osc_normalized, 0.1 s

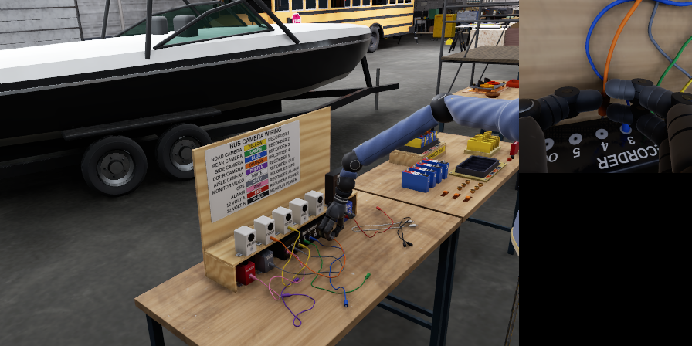R 746 -609 42, 25 14 -96, 49 83 25, 3, tips 0 -15 159, 15 9 159, -15 12 160. Base. Camera 553 1134 1012, 26 -90 -35, -97 -26 -5

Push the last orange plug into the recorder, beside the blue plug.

[0.031, -0.013, -0.017, 0.006, 0.006, 0.010, 1.00, 0.000, 0.000, 0.000, 0.000, 0.000, 0.000, 0.000, 0.000, 0.000, 0.000, 0.000, 0.000]
